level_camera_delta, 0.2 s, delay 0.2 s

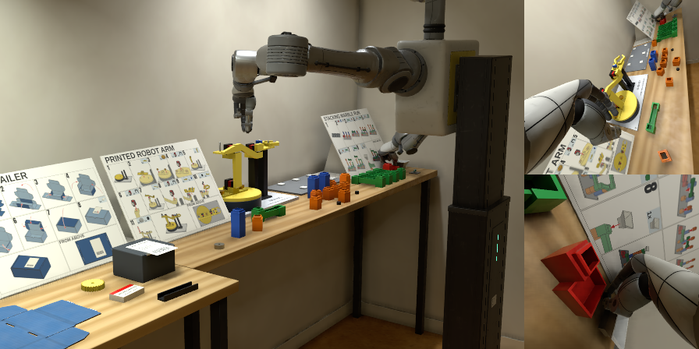R 592 588 3132, 31 83 47, -83 0 55, 2, tips 16 38 134, 17 64 135, 7 48 75, -11 44 66. L -47 282 2169, 0 100 0, 11 0 -99, 20, tips 16 -32 134, 25 -68 135, 7 -69 135, -11 -44 71. Base. Camera 604, 0 20 98, 100 0 0

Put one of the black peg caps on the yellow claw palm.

R487461483500500500498t501514495i502486496m500500496r500501495 L500500501500500500501t500501500r500500499 B500500500
